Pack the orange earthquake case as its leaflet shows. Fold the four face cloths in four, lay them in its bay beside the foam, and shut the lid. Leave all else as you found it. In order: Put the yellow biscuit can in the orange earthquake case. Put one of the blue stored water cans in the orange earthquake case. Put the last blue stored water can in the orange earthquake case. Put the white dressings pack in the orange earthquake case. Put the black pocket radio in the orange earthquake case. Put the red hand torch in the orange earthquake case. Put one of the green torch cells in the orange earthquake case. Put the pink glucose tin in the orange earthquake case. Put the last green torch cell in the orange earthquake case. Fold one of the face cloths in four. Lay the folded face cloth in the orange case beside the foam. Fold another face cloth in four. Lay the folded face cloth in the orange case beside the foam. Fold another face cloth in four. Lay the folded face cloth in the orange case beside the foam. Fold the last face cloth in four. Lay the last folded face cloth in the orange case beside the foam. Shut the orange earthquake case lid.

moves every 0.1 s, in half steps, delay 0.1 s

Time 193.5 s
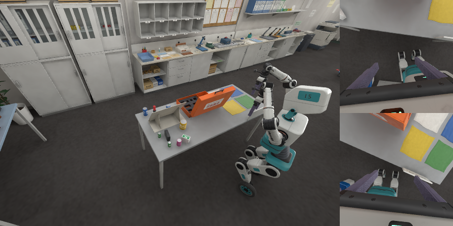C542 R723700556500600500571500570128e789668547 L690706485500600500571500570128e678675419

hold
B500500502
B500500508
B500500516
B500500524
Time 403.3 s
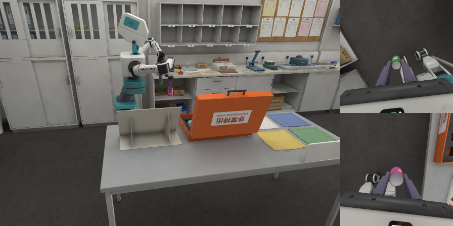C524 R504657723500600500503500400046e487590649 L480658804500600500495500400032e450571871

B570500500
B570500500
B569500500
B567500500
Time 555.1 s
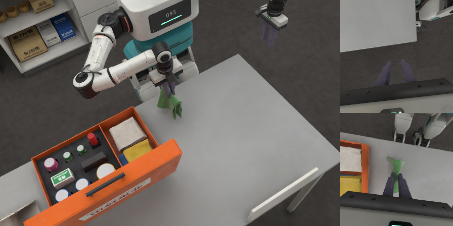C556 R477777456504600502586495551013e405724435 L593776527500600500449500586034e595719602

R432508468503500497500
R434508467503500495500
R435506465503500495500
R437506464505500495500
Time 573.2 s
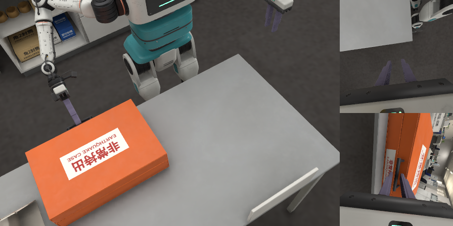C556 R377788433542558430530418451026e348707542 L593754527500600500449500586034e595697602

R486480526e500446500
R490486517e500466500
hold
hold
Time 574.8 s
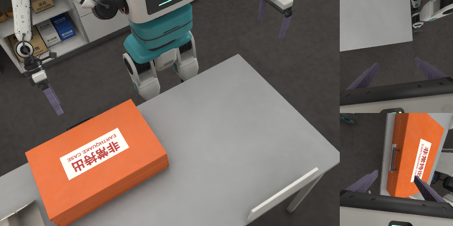C556 R363761435526587457544450425128e359650516 L593754527501600500449500586128e595696602

R492472492510500508500
R495484497505500503500
hold
hold
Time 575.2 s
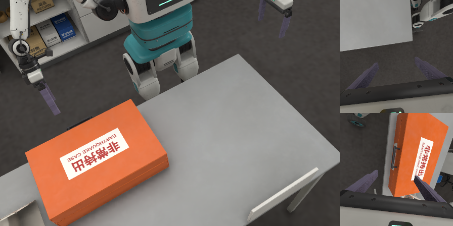C556 R362756434522591464546458422128e366642509 L594754527500600500449500586128e595696602

hold
hold
hold
hold
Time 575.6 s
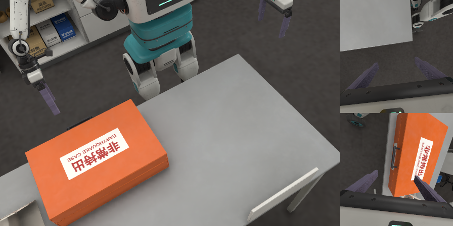C556 R362756433522591464546458422128e366643509 L593754527500600500449500586128e595696602

hold
hold
hold
hold
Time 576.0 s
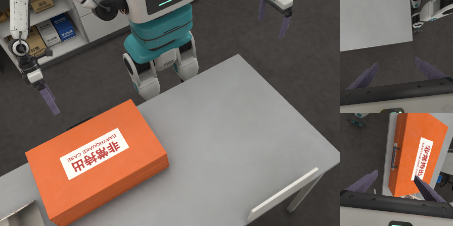C556 R362756434522591464546458422128e366643509 L593754527500600500449500586128e595696602

done
